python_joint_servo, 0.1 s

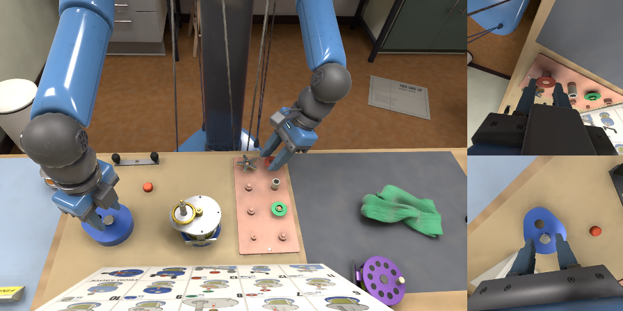R joints -7 24 53 0 -77 -66, 558 -160 59, 0 0 -100, -95 30 0, 38. L joints 8 -15 92 26 -70 103, 364 165 40, 21 -39 -90, 88 48 0, 34. Torso joints 845. Base. Camera 797 94 600, -61 -3 -79, -10 99 4
right.servo_j([-0.115, 0.418, 0.917, 0.001, -1.337, -1.153])
right.gripper.move(0.038)
left.servo_j([0.146, -0.269, 1.609, 0.456, -1.214, 1.789])
left.gripper.move(0.034)
torso.move(0.845)
base.move(0.000, 0.000, 0.000)

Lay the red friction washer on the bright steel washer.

left.servo_j([0.124, -0.287, 1.738, 0.438, -1.305, 1.861])
left.gripper.move(0.032)
